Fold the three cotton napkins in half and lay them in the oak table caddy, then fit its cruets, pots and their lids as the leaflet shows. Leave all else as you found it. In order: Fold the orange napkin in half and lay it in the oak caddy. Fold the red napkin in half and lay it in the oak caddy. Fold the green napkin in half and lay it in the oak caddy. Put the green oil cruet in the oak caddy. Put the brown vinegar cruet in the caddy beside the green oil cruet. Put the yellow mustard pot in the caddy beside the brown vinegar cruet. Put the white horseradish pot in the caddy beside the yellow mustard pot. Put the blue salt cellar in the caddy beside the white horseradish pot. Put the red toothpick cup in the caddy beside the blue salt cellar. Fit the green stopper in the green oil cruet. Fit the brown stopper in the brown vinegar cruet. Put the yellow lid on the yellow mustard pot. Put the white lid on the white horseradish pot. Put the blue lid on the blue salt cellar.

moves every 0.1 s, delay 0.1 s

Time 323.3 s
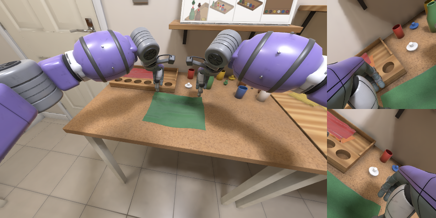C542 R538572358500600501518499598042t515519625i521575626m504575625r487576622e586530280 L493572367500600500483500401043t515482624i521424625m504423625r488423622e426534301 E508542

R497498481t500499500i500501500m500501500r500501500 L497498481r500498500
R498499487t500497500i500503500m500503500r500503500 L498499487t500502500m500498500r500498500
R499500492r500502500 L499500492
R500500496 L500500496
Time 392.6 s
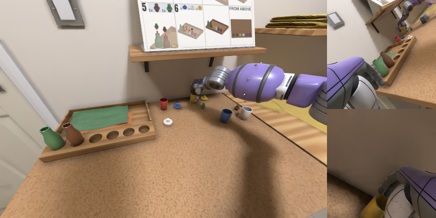C536 R542580394496596527487472595057t515512624i524583625m506583625r490540566e593530298 L386568265516594531457534417051t515486624i521420625m504420625r487419622e390531163 E483536

hold
Rt500502500i500497500m500497500
R501500500t500504500i500498500m500498500
Rt500502500m500498500
Rt500505500i500495500m500495500
Rt500504500
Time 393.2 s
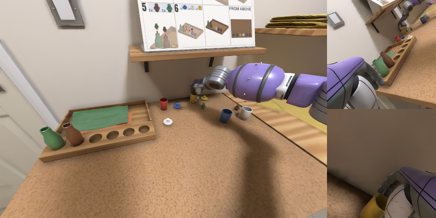C536 R542580394496596527487473595053t515513624i524581625m506581625r490540566e593530298 L386568265516594531457534417051t515486624i521420625m504420625r487419622e390531163 E483536

Rt500504500i500495500m500495500
Rt500504500i500495500m500495500
Rt500504500i500495500m500495500
Rt500504500i500495500m500495500
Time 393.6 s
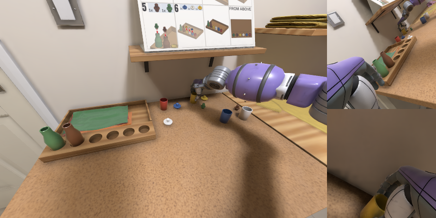C536 R542580394496596527487473595043t515518624i524575625m506575625r490540566e593530298 L386568265516594531457534417051t515486624i521420625m504420625r487419622e390531163 E483536

Rt500499500i500499500m500495500
Rt500504499i500498499m500498499
Rt501511498i499495499m500496498r500500498
Rt501517497i499493499m500495498r500500497
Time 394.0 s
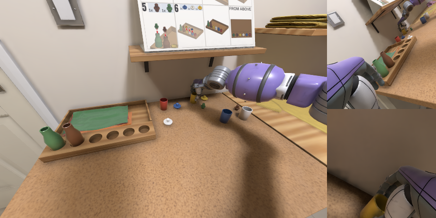C536 R542580394496596527487473595039t515518625i524573625m506571626r490540566e593530298 L386568265516594531457534417051t515486624i521420625m504420625r487419622e390531163 E483536

Rt501513498i499494499m500495499
Ri499493499m500494499r500500497
Rt501512498r500500497
Rt501513498
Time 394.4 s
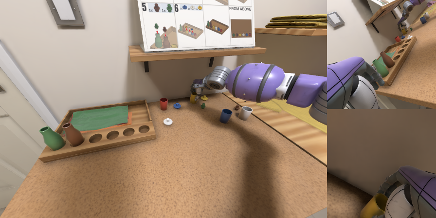C536 R542580394496596527487473595037t515520624i524572625m506571625r490541562e593530298 L386568265516594531457534417051t515486624i521420625m504420625r487419622e390531163 E483536

Rr500500497
Rt501514498m500494498
R499497498t501515497r500501497
R499495494i499492499r500501497
R497494488
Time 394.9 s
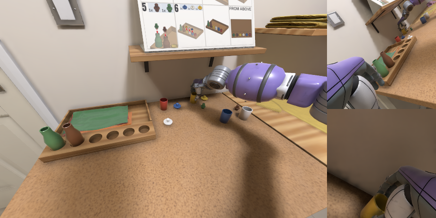C536 R542579393496596527487473595036t515520624i524572625m506571625r490541558e593530298 L386568265516594531457534417051t515486624i521420625m504420625r487419622e390531163 E483536

R494495481500499500500t501515497i499492498m500493498r500501498
R489495473500498500500t501516497
R485495466500497500500
R484494463499497500500t501517496i499492498r500501500
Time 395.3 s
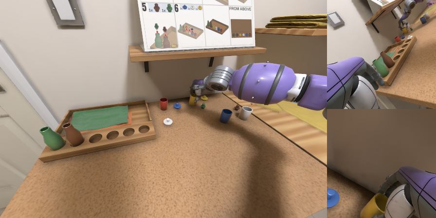C536 R539577384496596527485472595036t515520624i524572625m507571625r490542556e597529295 L386568265516594531457534417051t515486624i521420625m504420625r487419622e390531163 E483536

R485492462499497500500
R486490464500497500500e509494491
R484490464500497500500m499492497
R482491466499497500500
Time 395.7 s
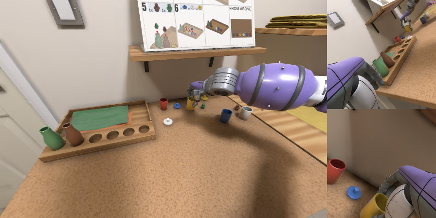C536 R532573368495596528481472594036t515520624i524572625m507571625r490543556e603528290 L386568265516594531457534417051t515486624i521420625m504420625r487419622e390531163 E483536

R480492468499497500500
R477492469499497500500
R474493469499496500500
R472493470500496500500
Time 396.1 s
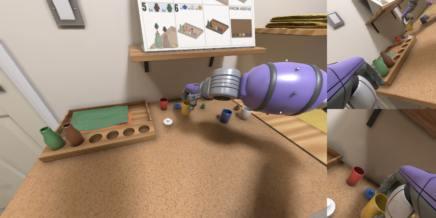C536 R524570354493596527477472593036t515520624i524571625m506570625r490543556e603527289 L386567265516594531457534417051t515486624i521420625m504420625r487419622e390531163 E483536

R471494472500497500500
R468496474499497499500e482491516
R466496478499496500500
R465497483500496500500
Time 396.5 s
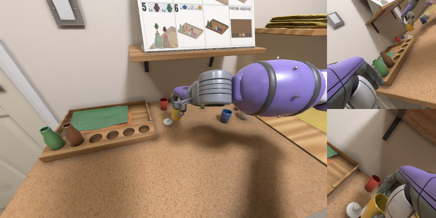C536 R511568342492596526472473592036t515520624i524571625m506570625r490543556e598525294 L386567265516594531457534417051t515486624i521420625m504420625r487419622e390531163 E483536

R464498486500497500500
R462498488500497500500
R463498489500497500500
R462499488500497500500e464492516
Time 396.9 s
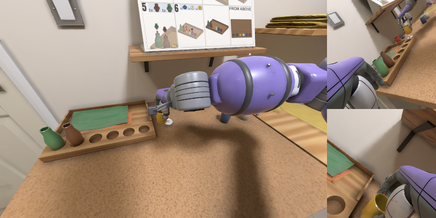C536 R495567336491596526468472591036t515520624i524571625m506570625r490543556e586523302 L386568265516594531457534417051t515486624i521420625m504420625r487419622e390531163 E483536

R462499487
R461499488500498500500t500517496m501493498
R461501488500497500500
R461499488500497500500
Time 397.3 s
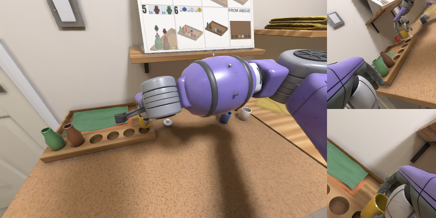C536 R479568331490596525465473589036t515520624i524571625m506570625r490543556e569522309 L386569265516594531457534417051t515486624i521420625m504420625r487419622e390531163 E483536

R462499488500497501500
R462500489
R462501490500498500500
R461502490500497500500
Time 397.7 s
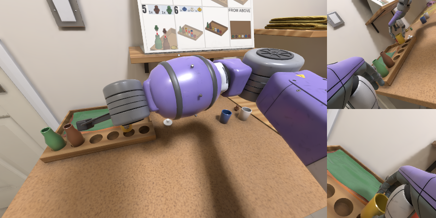C536 R462567326489596525462473588036t514520624i524571625m507571625r490543556e552522311 L386569265516594531457534417051t515486624i521420625m504420625r487419622e390531163 E483536

R461503490
R463503491500498500500
R464504491500498500500
R469506493500498501500
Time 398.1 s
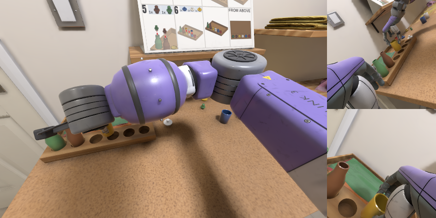C536 R446569321489596524458473587036t514520624i524571625m507571625r490543556e536522310 L386569265516594531457534417051t515486624i521420625m504420625r487419622e390531163 E483536

R476508495501498501500
R485507497
R491504498t502518496m499493498
R496502499
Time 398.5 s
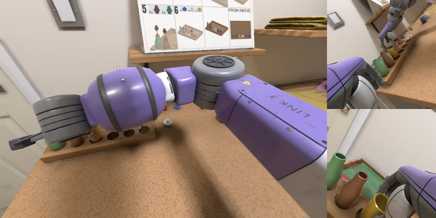C536 R436572319488596525457473586036t514520624i524571625m507571625r490543556e526524308 L386569265516594531457534417051t515486624i521420625m504420625r487419622e390531163 E483536

hold
hold
hold
R500500500499500499500
R500501500498500499500
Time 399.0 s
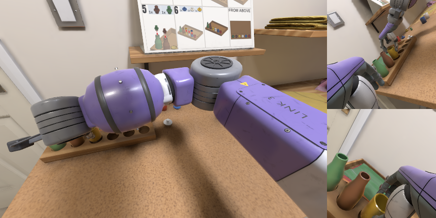C536 R436572319488596525457473586036t515520624i524571625m506571625r490543556e525525308 L386569265516594531457534417051t515486624i521420625m504420625r487419622e390531163 E483536

R499503501497500499500
R500505501497500499500
R500507500
R500509500
